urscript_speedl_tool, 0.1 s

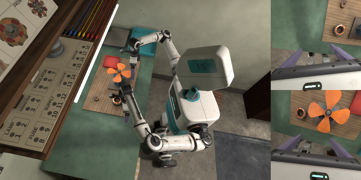R 48 1021 822, 3 99 -13, 10 13 99, 128. L 0 1022 482, 0 100 0, -9 0 100, 128. Base. Camera 2103, 5 84 54, 100 -6 0

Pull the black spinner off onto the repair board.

speedl(in_tool([0.032, 0.036, -0.027, -0.21, 0.04, 0.13]), a=5) # right
rq_move(0) # right
speedl(in_tool([0.000, 0.000, 0.000, 0.00, 0.00, 0.00]), a=5) # left
rq_move(0) # left
set_base([0.000, 0.000, 0.00])
